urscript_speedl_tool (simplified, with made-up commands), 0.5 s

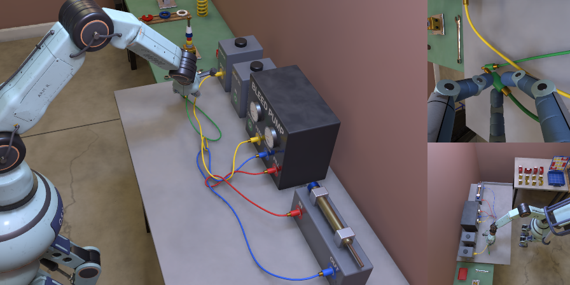R -71 987 1272, 3 80 59, -21 59 -78, 13, tips 0 -17 146, 14 4 147, -13 4 146. Base. Camera 1931, 1 70 72, 100 -1 0

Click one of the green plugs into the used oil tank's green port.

speedl(in_tool([0.054, 0.018, -0.011, 0.04, 0.49, 0.53]), a=5)
rq_move(255)
set_thumb([0.000, 0.000, 0.000])
set_index([0.000, 0.000, 0.000])
set_middle([0.000, 0.000, 0.000])
set_base([0.000, 0.000, 0.000])
